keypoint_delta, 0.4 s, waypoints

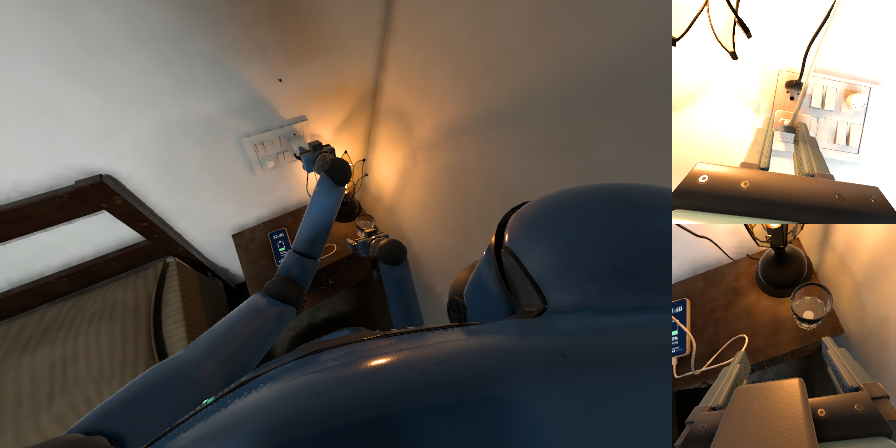R 95 688 386, -20 77 61, 95 0 31, 94. L -92 474 597, -42 35 84, -89 0 -45, 28. Base. Camera 1426, 0 84 55, 100 0 0

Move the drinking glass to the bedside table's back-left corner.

R500500500 L506484485 B500500500
